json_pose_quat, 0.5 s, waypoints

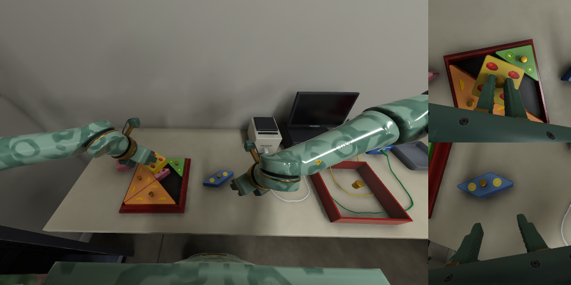R 345 -86 980, 33 20 -92, 52 -85 0, 54. L 430 242 987, 37 -16 -92, -39 -92 0, 15. Base. Head 1 49. Camera 126 1 1427, 66 1 -75, 2 -100 0
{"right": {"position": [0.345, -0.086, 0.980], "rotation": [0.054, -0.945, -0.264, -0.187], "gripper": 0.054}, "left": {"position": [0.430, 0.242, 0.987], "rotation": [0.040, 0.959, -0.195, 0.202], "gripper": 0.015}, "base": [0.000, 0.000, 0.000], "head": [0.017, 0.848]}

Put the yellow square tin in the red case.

{"right": {"position": [0.347, -0.216, 0.980], "rotation": [0.028, -0.973, -0.120, -0.194]}, "left": {"position": [0.395, 0.189, 0.967], "rotation": [0.061, 0.939, -0.278, 0.194], "gripper": 0.000}, "head": [0.014, 0.846]}
